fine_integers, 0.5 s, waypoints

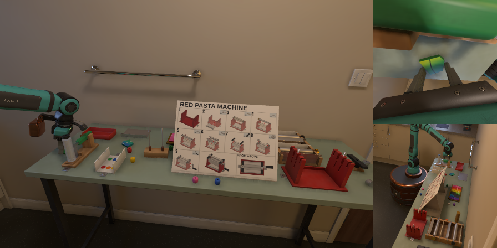R 447 -346 860, 1 25 -97, -100 5 0, 47. Base. Camera -455 -662 1343, 87 -28 -41, -29 -96 3
44667,-34586,86042,-20325,21357,2552,4716,0,0,0

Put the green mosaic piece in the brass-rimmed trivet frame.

44453,-38434,96082,-16801,25486,-1994,4370,5,-8,0
